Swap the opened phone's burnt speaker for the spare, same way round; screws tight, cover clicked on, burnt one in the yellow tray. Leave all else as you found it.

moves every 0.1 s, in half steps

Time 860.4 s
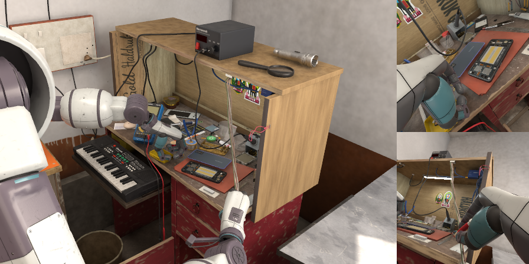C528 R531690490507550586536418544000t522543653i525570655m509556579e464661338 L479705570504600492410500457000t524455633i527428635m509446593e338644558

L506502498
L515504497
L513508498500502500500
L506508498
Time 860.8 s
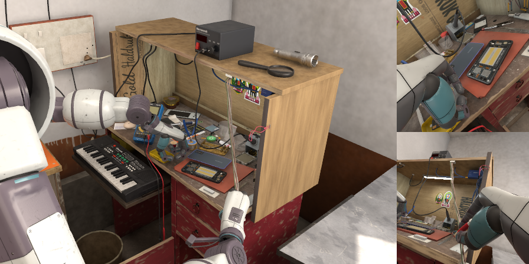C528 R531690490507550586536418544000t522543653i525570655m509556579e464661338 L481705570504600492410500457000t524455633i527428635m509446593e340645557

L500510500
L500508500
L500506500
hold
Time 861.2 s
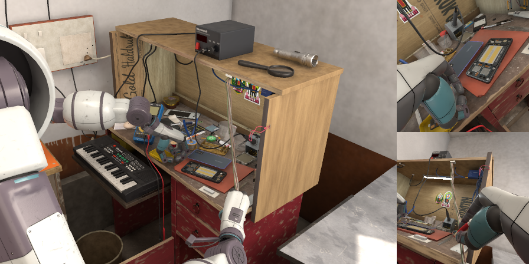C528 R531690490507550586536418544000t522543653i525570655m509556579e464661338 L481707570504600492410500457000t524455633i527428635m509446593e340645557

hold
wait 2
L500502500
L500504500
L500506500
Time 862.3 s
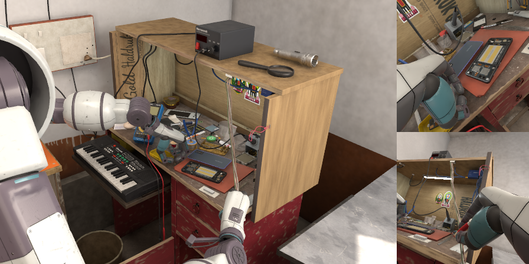C528 R531690490507550586536418544000t522543653i525570655m509556579e464661338 L481707570504600492410500457000t524455633i527428635m509446593e341645557

hold
Lt500500501
hold
L501500497
L502498496
L504500495
L504500495
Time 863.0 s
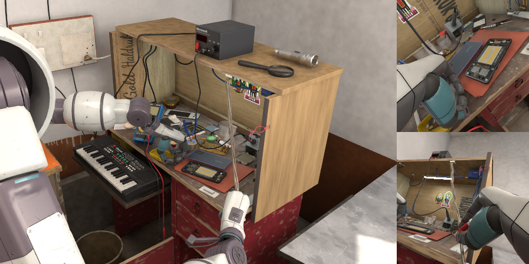C528 R531690490507550586536418544000t522543653i525570655m509556579e464661338 L481707569504600492410500457000t524455634i527428635m509446593e341645556

L502504496t500500499
L499504498
L498504504
L495500508
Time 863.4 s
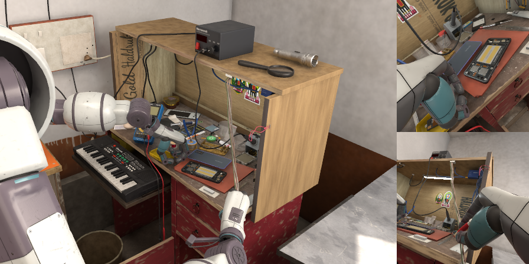C528 R531690490507550586536418544000t522543653i525570655m509556579e464661338 L481708569504600492410500457000t524455633i527428635m509446593e341646556

L497500509
L495500508
L495500508
L495500508
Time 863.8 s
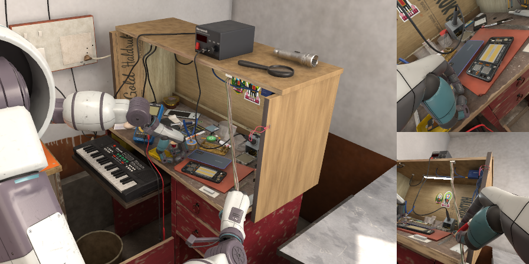C528 R531690490507550586536418544000t522543653i525570655m509556579e464661338 L480708571504600492410500457000t524455633i527428635m509446593e340645557

hold
hold
L502500499
L504500495
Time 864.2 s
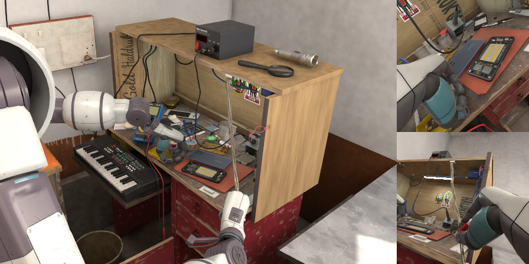C528 R531690490507550586536418544000t522543653i525570655m509556579e464661338 L480708571504600492410500457000t524455633i527428635m509446593e340645557

L503500493
L503500493
L501500494
hold
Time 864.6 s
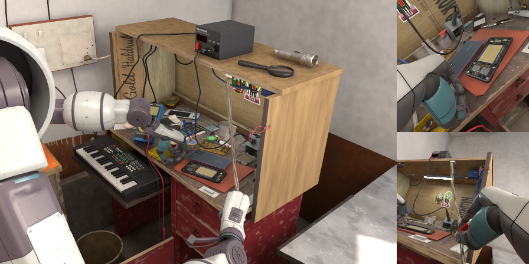C528 R531690490507550586536418544000t522543653i525570655m509556579e464661338 L481708570504600492410500457000t524455633i527428635m509446593e341645556

hold
hold
Rt500509497 L500502500
hold
L500504500
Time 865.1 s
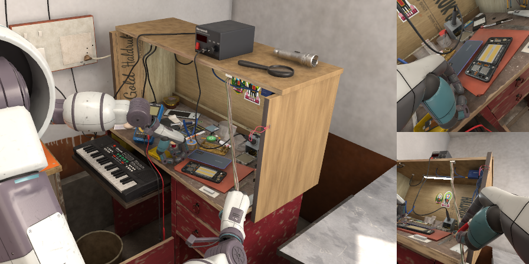C528 R531690490507550586536418544000t521543653i525570655m509556579e464661338 L481708570504600492410500457000t524455633i527428635m509446593e340646556

hold
L500504500
hold
L500504500
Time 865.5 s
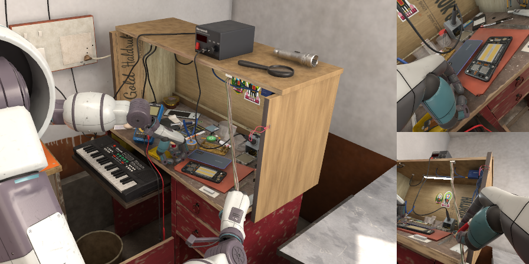C528 R531690490507550586536418544000t521543653i525570655m509556579e464661338 L481709570504600492410500457000t524455633i527428635m509446593e341646556

hold
L500504500
L500500500
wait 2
Li500499500
Rt502509498
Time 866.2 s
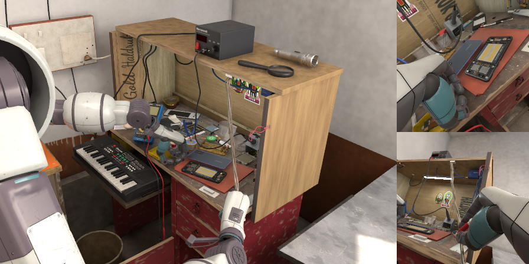C528 R531690490507550586536418544000t521543653i525570655m509556579e464661338 L481709570504600492410500457000t524455633i527428635m509446593e341646556

hold
Li500500501
hold
L497502499
hold
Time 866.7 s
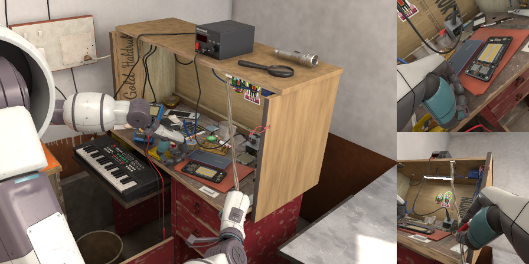C528 R531690490507550586536418544000t521543653i525570655m509556579e464661338 L481709570504600492410500457000t524455633i527428636m509446593e340646556

L497502499
hold
L499502498
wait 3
Lt500498500i500503499
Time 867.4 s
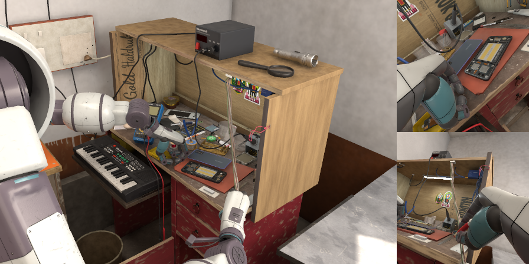C528 R531690490507550586536418544000t521543653i525570655m509556579e464661338 L480709570504600492410500457000t524455633i527428636m509446593e340646556

Lt500495500i501506499
Li501505500
L500500500t500496500i501504500
Lt500501500i500501500
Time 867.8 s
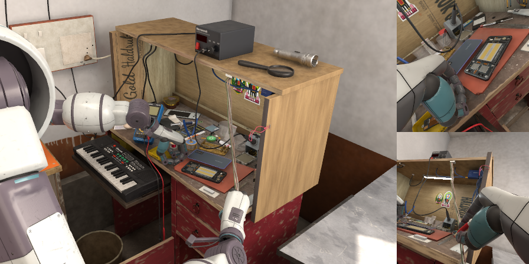C528 R531690490507550586536418544000t521543653i525570655m509556579e464661338 L480709570504600492410500457000t524451633i528433636m509446593e340646556

Lt500498499i500503499m500500498
Lm500501496
hold
Lm500500496
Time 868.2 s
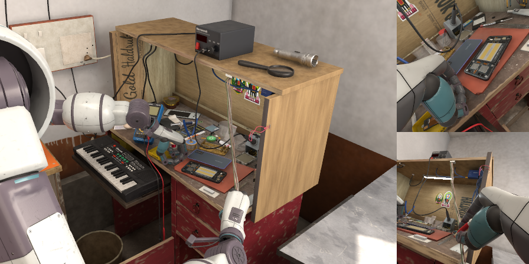C528 R531690490507550586536418544000t521543653i525570655m509556579e464661338 L480709570504600492410500457000t524451633i528434635m509446590e340646556

Lm500500496
Lm500500496
Rt503510497i501492498 Lm500500497
Lm500499497
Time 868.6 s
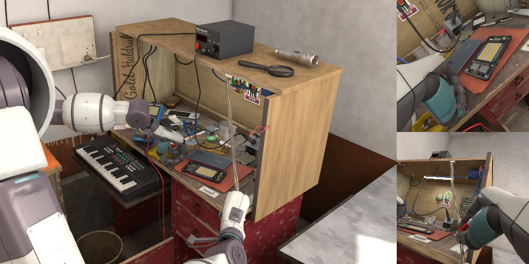C528 R531690490507550586536418544000t522543653i525570655m509556579e464661338 L480709570504600492410500457000t524451633i528434635m509446585e340646556

hold
hold
L500498500
hold
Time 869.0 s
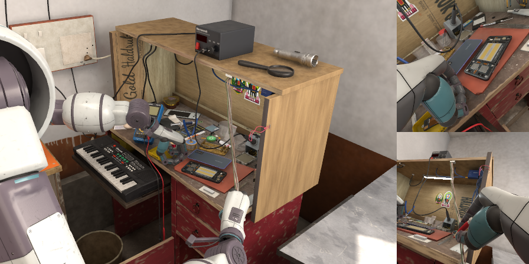C528 R531690490507550586536418544000t522544653i525571655m509556579e464661338 L480709570504600492410500457000t524451633i528434635m509445583e340646556

Lm500500501
L500498500
Lm500500502
L500496500
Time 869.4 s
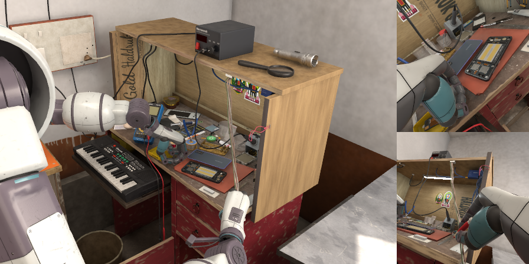C528 R531690490507550586536418544000t522544653i525571655m509556579e464661338 L480708570504600492410500457000t524451633i528434635m509445585e340646556

Rt501509498i501491497
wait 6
Lt500499499i500501499
hold
hold
Li500501499m500500501
Lt500501500i500498500m500500503
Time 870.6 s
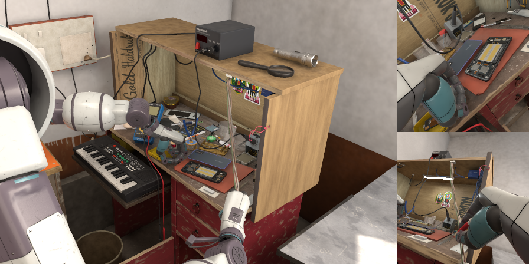C528 R531690490507550586536418544000t522543653i524570655m509556579e464661338 L480708570504600492410500457000t524451633i528434635m509445585e340646556

Lt500503500i499495500
Lt500504500i499495500m500500503
Lm500500503
hold
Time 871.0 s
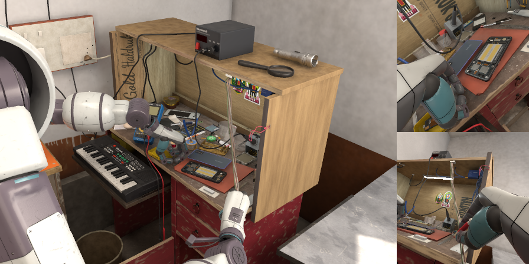C528 R531690490507550586536418544000t522543653i524570655m509556579e464661338 L480708570504600492410500457000t524455633i527429635m509445590e340646556

Lm499500503
hold
Lm500500502
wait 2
Rt500509497 L500496500
L500492500
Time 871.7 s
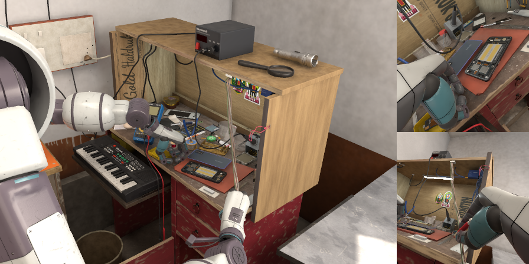C528 R531690490507550586536418544000t522543653i524570655m509556579e464661338 L480708570504600492410500457000t524455633i527428635m509445593e340646556

L500490500
L498492501
L494492502
L491492504501498502500
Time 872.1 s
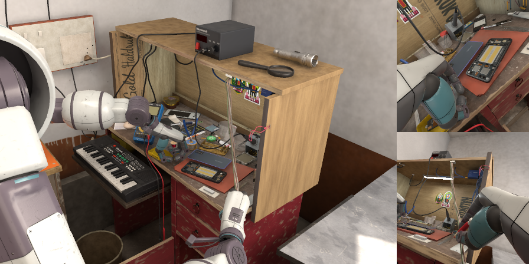C528 R531690490507550586536418544000t521543653i524570655m509556579e464661338 L480706570504600492410500457000t524455633i527428635m509445593e339645557

L488492503
L488492503
L491494504
hold
